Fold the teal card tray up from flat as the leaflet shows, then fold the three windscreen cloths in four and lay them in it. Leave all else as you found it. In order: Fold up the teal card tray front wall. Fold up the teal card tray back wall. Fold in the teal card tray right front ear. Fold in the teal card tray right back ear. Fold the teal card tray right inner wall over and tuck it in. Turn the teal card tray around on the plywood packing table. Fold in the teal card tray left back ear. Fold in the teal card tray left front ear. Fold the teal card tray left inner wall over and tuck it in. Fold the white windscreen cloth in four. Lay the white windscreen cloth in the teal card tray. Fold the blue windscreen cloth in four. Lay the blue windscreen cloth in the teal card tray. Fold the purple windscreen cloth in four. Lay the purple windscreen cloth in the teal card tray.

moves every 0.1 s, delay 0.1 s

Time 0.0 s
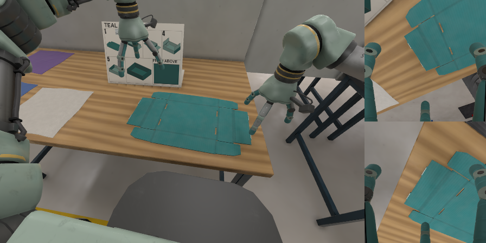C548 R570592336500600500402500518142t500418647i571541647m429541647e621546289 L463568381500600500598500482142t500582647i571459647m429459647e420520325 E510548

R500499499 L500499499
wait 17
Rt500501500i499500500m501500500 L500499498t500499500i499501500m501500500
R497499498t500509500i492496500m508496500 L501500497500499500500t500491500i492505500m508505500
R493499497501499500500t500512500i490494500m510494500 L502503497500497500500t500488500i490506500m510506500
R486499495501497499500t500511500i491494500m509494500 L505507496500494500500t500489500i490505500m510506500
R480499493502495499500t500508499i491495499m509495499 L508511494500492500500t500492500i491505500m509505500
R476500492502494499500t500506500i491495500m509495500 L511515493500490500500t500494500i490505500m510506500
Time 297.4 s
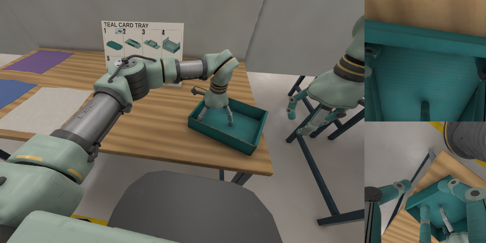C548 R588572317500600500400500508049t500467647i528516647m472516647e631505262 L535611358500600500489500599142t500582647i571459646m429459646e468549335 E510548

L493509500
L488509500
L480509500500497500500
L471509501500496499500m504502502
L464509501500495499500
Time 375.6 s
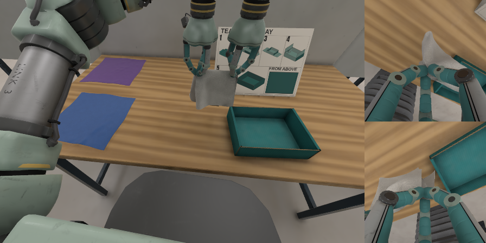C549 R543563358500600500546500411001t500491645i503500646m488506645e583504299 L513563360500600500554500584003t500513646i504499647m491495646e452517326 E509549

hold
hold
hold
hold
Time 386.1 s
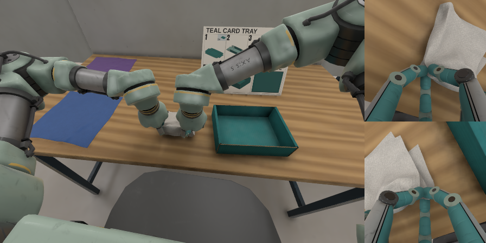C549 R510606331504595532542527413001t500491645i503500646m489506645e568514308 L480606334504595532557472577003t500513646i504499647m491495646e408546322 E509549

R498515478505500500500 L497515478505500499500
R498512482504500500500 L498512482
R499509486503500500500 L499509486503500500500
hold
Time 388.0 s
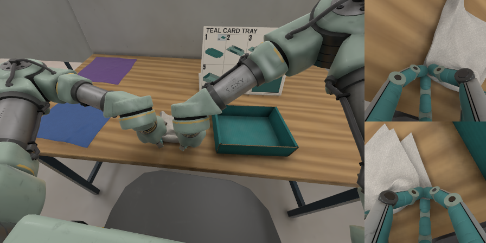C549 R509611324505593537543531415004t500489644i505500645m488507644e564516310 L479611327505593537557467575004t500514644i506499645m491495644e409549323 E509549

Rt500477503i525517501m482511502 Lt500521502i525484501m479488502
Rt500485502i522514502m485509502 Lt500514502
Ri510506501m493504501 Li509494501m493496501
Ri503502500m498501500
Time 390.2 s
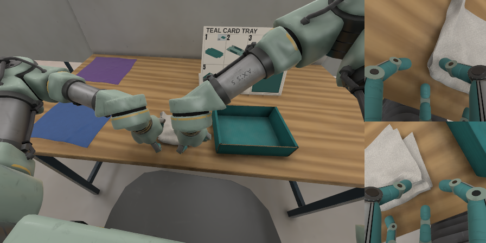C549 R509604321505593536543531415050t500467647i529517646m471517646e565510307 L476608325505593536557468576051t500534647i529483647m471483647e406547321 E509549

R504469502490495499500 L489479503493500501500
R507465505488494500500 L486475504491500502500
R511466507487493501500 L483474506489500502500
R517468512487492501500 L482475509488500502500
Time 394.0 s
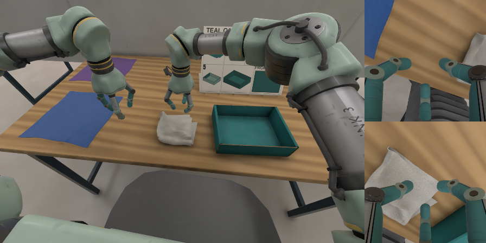C549 R499603360500600500597500522044t500470647i526515646m474515647e550529314 L448586340500600500566500575051t500534647i529483647m471483647e387534304 E509549

R488517502500485500500 L495496499500501500500
R494510500501491500500
L499498499
hold
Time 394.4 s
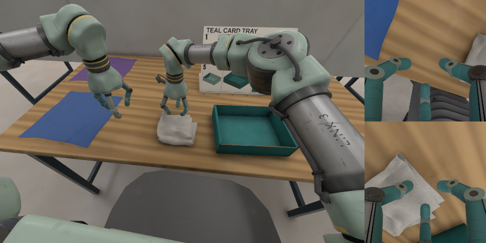C549 R495609361501600500593499538044t500470647i526515646m474515647e547533314 L446586340500600500567500574051t500534647i529483647m471483647e386533303 E509549

hold
hold
R500500499
R500502499
R500505499
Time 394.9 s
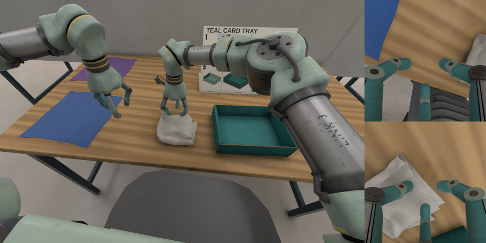C549 R495609361500600501592499539044t500470647i526515646m474515647e546534314 L446586340500600500567500574051t500534647i529483647m471483647e386533303 E509549

R500509500
R500511500
R500512500
R500509499
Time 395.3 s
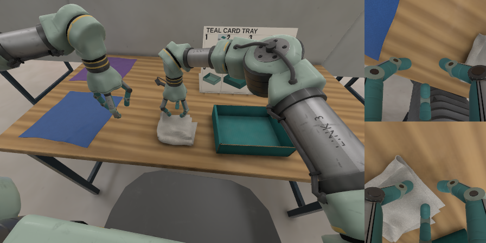C549 R495612361501600501592499539044t500470647i526515646m474515647e546536315 L446586340500600500567500574051t500534647i529483647m471483647e386533303 E509549

R500507499
hold
hold
hold
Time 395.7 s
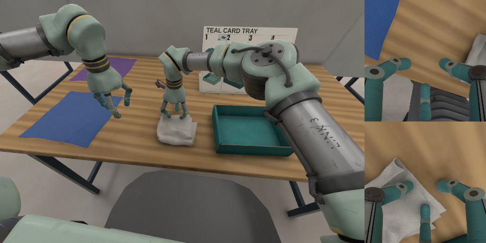C549 R495614361500600501592499539044t500470647i526515646m474515647e545537315 L446586340500600500567500574051t500534647i529483647m471483647e386533303 E509549

Rt500499500m499500500
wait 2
Rt500506502m505497501
Rt500507502
R501501499500500500500t500508501m505497501
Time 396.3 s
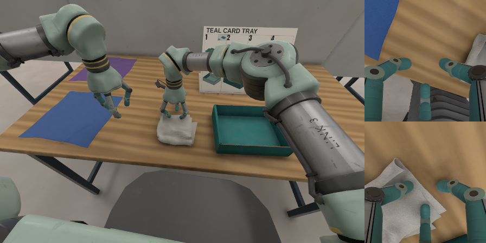C549 R494614361500600501592500539042t500472647i526515646m475514647e545537315 L446586340500600500567500574051t500534647i529483647m471483647e386533304 E509549

Rt500510500m507496500
Rt500511498m507496499
Rt500512498m508495499
Rt500513497m508495498
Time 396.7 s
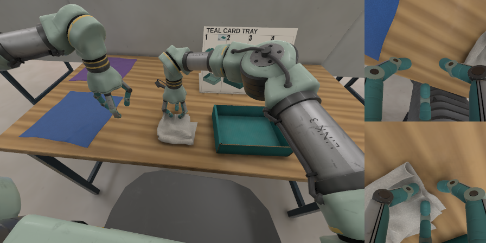C549 R494614362500600500592500539029t500484647i526515646m482511647e545537315 L446586340500600500567500574051t500534647i529483647m471483647e386533304 E509549

Rt500512496m508495498
Rt500510496m508495497
Rm508495497
Rm508495497
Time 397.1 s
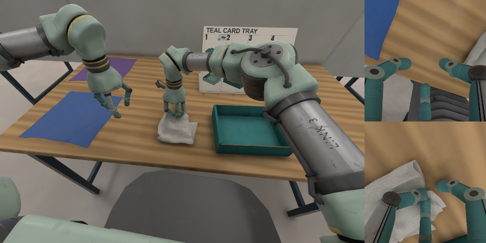C549 R494614361500600500592499539016t500495644i526515646m489507646e545537315 L446586340500600500567500574051t500534647i529483647m471483647e386533304 E509549

Rt500504498
Rm508494497
hold
Rm508494496
R501498498m509494496
R501495498
R501490497
R501484496
R501479494m509494495
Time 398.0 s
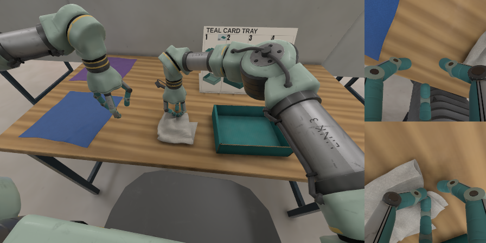C549 R495613361500600500592499539016t500494645i526515646m490507646e546536315 L446586340500600500567500574051t500534647i529483647m471483647e386533303 E509549

R500477493
R500477491
R500478490
R500478489
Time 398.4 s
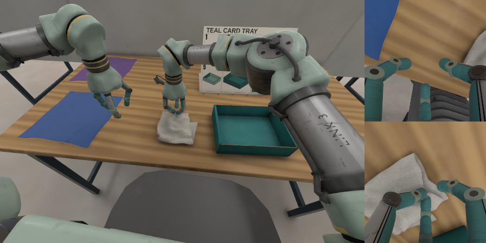C549 R494607359500600501592499539016t500494645i526515646m491507646e547531314 L446586340500600500567500574051t500534647i529483647m471483647e386533303 E509549

R500478488
R499478487
R499480487
R499484488
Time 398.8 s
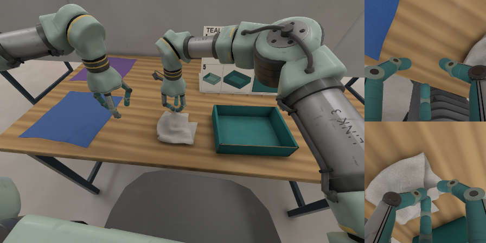C549 R494601356500600501592500539016t500494645i526515646m491507646e549526313 L446586340500600500567500574051t500534647i529483647m471483647e386533303 E509549

R500488490
hold
R501495496
hold
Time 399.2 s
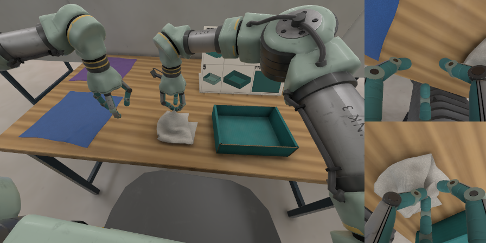C549 R494598354500600501592499539016t500494645i526515646m491507646e549524312 L446586340500600500567500574051t500534647i529483647m471483647e386533303 E509549

hold
hold
hold
hold
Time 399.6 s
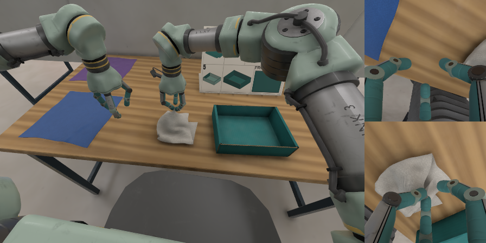C549 R494597354500600500592499539016t500494645i526515646m491507646e549524312 L446586340500600500567500574051t500534647i529483647m471483647e386533303 E509549

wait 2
R501501501
R501503503
R502507508
R503510512
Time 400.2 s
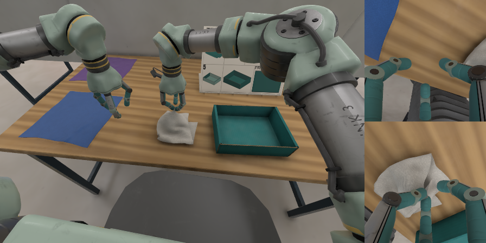C549 R494598355500600500592500539016t500494645i526515646m491507646e549525312 L446586340500600500567500574051t500534647i529483647m471483647e386533303 E509549

R503514514
R503516514
R503518512
R503518510
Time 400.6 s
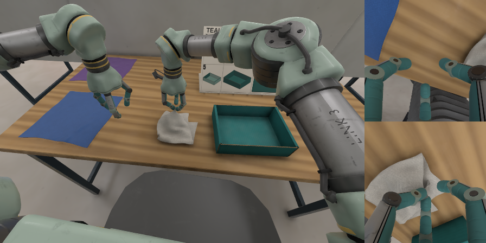C549 R494603359500600500592500539016t500494645i526515646m491507646e546529313 L446586340500600500567500574051t500534647i529483647m471483647e386533303 E509549

R502519506
R502520503
R501521500
R501520499
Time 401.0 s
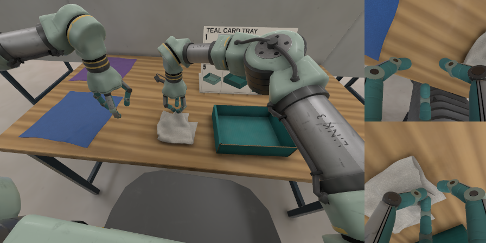C549 R495609361500600500592500539016t500494645i526515646m491507646e545534314 L446586340500600500567500574051t500534647i529483647m471483647e386533303 E509549

R501517499
R501512498
R501507499
hold
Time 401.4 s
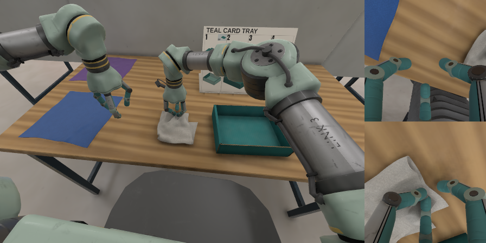C549 R495614361500600500592499539016t500494645i526515646m491507646e545537315 L446586340500600500567500574051t500534647i529483647m471483647e386533303 E509549

hold
hold
Rt500494499m494502500
hold
Rt500493499m494502499
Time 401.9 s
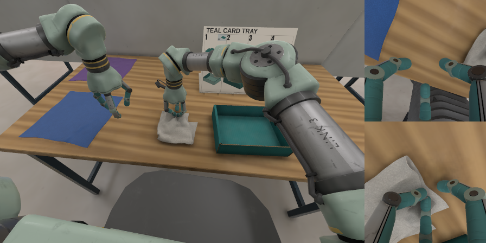C549 R495614362500600501592499539018t500492644i526515646m490507645e545537315 L446586340500600500567500574051t500534647i529483647m471483647e386533304 E509549

Rt500490501m494503500
Rt500488502m493504501
Rt500487502m492504501
Rt500487502m492505501
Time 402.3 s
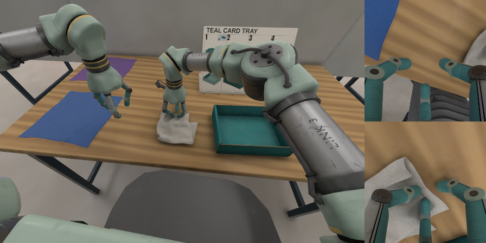C549 R495614361500600500592499539030t500480645i526515646m484510645e545537315 L446586340500600500567500574051t500534647i529483647m471483647e386533303 E509549

Rt500489501m492505501
R501499498t500493501m492505501
hold
hold
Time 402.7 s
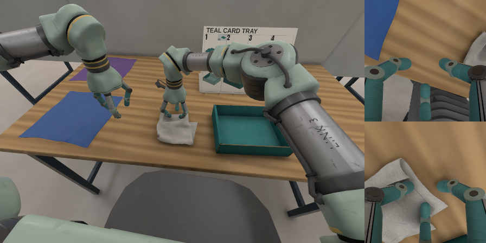C549 R495614362500600500592500539042t500470646i526515646m476514645e545537315 L446586340500600500567500574051t500534647i529483647m471483647e386533303 E509549

Rm497502501
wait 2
Rt500498501
Rt500489501i509505500m490506501
R501499499t500483501i511507500m485509501
R501499500t500482501i510506500m483510501
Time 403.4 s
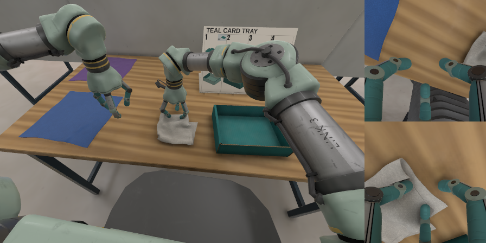C549 R495614361500600500592500539056t500463646i532518647m470517646e545537315 L446586340500600500567500574051t500534647i529483647m471483647e386533303 E509549

Rt500486500m485509500
R501500501t500491500m488508500
hold
R502500501t500505500i492495499m507497500
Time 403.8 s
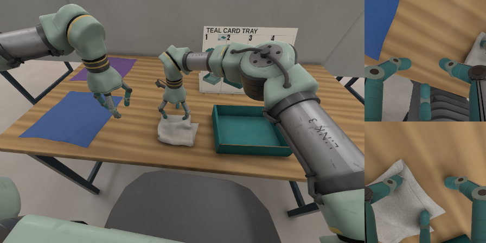C549 R495614362500600500592500539078t500450646i537522647m458524646e545537315 L446586340500600500567500574051t500534647i529483647m471483647e386533303 E509549

Rt500516498i482489496m521489497
R502499501t500524495i474485491m530483492
R501499501t500521495m525486492
R501498501t500512498i490494497m512493497
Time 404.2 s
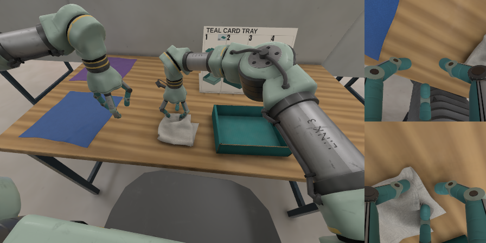C549 R495614363500600500592500539027t500472643i514508640m483510640e544538315 L446586340500600500567500574051t500534647i529483647m471483647e386533304 E509549

Rt500491504i518510507m485509506
Rt500482505i525515508m476514508
Rm479512505
Rt500490501
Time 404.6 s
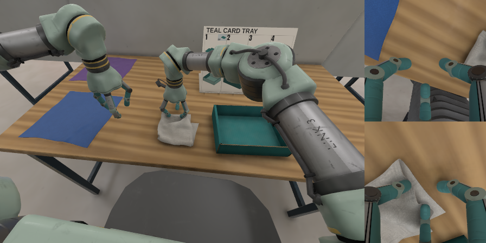C549 R495614363500600500592499539060t500461646i533519647m468519646e544538315 L446586340500600500567500574051t500534647i529483647m471483647e386533303 E509549

Rt500493500m493504500
Rt500495500
Ri501500500m496503500
hold
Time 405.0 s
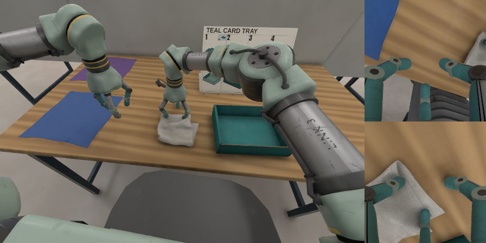C549 R495614363500600500592500539072t500455646i537521647m462522646e544538315 L446586340500600500567500574051t500534647i529483647m471483647e386533303 E509549

Rm497502501
R501496499
R501492500
R501485502t500500501m499501501
R502479505t500502500m501500500
R503475507500504500500m502499500
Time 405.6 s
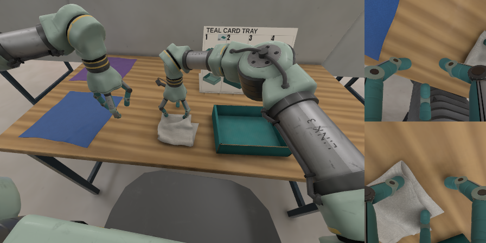C549 R495612364500600500592499539073t500455647i537521647m460523647e544536314 L446586340500600500567500574051t500534647i529483647m471483647e386533303 E509549

R505474508500508500500
R509475509500514500500t500501500
R515477509500519500500m501499499
R521480510500521500500
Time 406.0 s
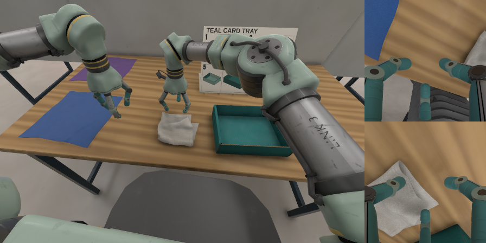C549 R496605366501600500595499531071t500457647i537521647m462522647e543533314 L446586340500600500567500574051t500534647i529483647m471483647e386533303 E509549

R525482509500522500500
R523486507501518500500
R519490505501514500500
hold
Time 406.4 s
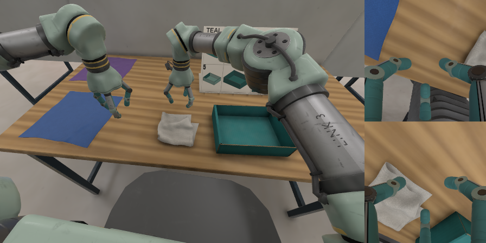C549 R503600370500600500600500510070t500457647i537521647m463521646e546531314 L446586340500600500567500574051t500534647i529483647m471483647e386533303 E509549

R507497500500504500500
R503498499
hold
hold
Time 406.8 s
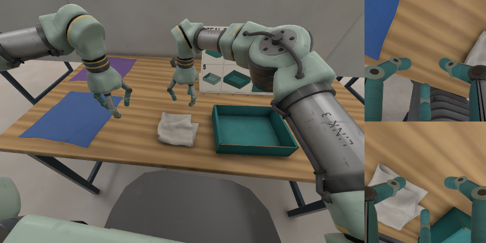C549 R505599371501600500600499505070t500457647i537521647m463521646e547531314 L446586340500600500567500574051t500534647i529483647m471483647e386533303 E509549

hold
hold
hold
R501499497
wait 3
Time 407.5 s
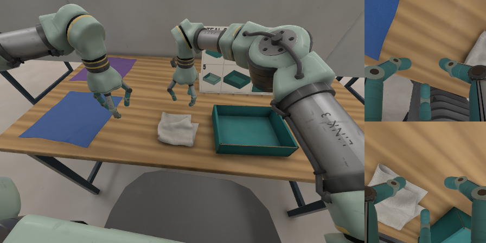C549 R505599370501600500600499505070t500457647i537521647m463521646e547531314 L446586340500600500567500574051t500534647i529483647m471483647e386533303 E509549

hold
R503499495500503500500t500505500i496498500m504498500 L504500501t500504500i504498500m496498500
R505499491500506500500 L507501503
R508499485500512501500m504498500 L514505507m496498500
R512498480500517501500t500505499i493496498m507496499 L520508511500499501500
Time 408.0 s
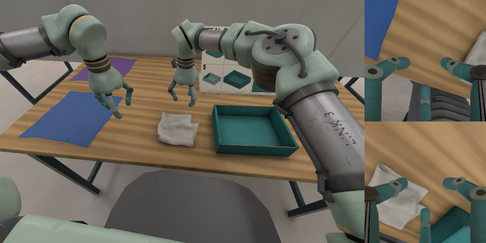C549 R506599369501600500600499500062t500461647i534520647m466520646e549530314 L447586341500600500567500574058t500537647i532481647m468482647e387534305 E509549

R513499476501522501500t500501500i499499500m501499500 L525512513
R514499474500524500500 L527514515500498500500
R513500474500526500500 L528516514500498500500
R512500475500526500500 L528516514
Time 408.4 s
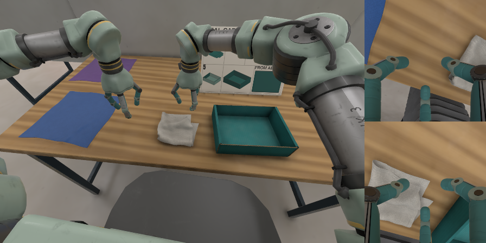C549 R509599362500600501597500477059t500463647i532518647m467518646e559526313 L454591346500600500566500575060t500537647i533481647m467481647e393535311 E509549

R510501476500527500500 L528517512501498500500
R508501477500527500500 L528518511501498500500
R505501479500527500500 L528519509
R502502480500526500500 L527519509500498500500
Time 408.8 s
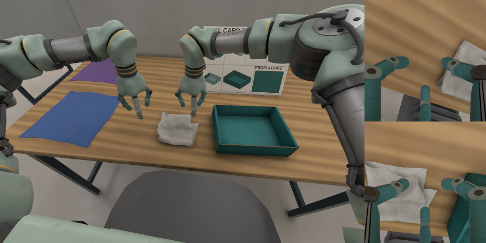C549 R512600355500600501587500451059t500463647i532519647m467519646e565523312 L462596349500600500564500576060t500538647i533481647m467481647e401538316 E509549

R501506482499526500500e505499499 L527520507500498500500
R500510483498526500500 L526520507499497500500
R500515484498526500500 L526521505498497500500
R499518486498525500500 L525521504498497500500
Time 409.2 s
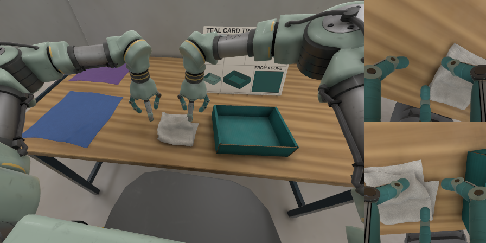C549 R511603351500600499571499430059t500463647i532519647m467519646e566523312 L470603352500600499562501578060t500538647i533481647m467481647e407542321 E509549

R500517489498520500500 L520518502
R500513492499515500500 L515513501499498500500
R500508494499509501500 L509507500
hold
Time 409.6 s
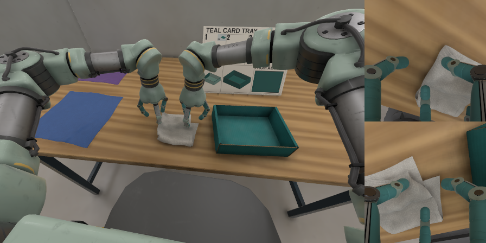C549 R511608348500600498557498418059t500463647i532519647m467519646e567525312 L475608353499600497561503579060t500538647i533481647m467481647e412545323 E509549

hold
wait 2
R500500499
R500503499500501500500
R499507499500502500500
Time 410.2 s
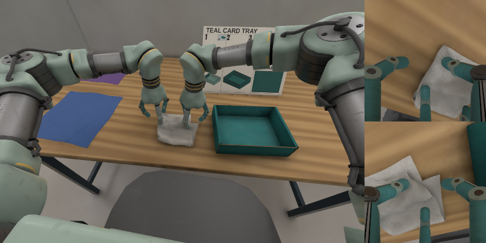C549 R511608348499600497555498417059t500463647i532519647m467519646e567526313 L476608353500600497560503580060t500538647i533481647m467481647e413546324 E509549

R498510499501503499500
R497512499501503500500
R496513499501503500500
R496511498
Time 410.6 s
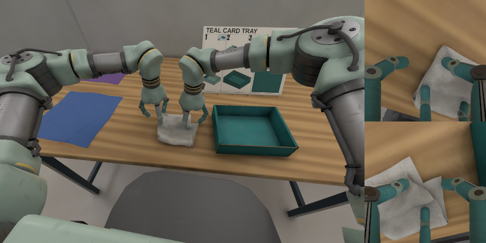C549 R510612348500600498553498415059t500463647i532519647m467519646e566528313 L475608353500600497561503580060t500538647i533481647m467481647e413546324 E509549

R497509498500502500500
hold
hold
Rt500499500
